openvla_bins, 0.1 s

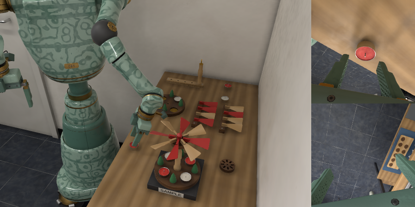R -472 6 900, 0 81 59, 97 -13 18, 110. L -88 144 1135, -37 79 49, 17 57 -80, 50. Base. Camera 1631, 0 -81 -59

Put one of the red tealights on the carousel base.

128 128 128 128 128 128 255 129 134 132 128 128 128 116 128 128 128
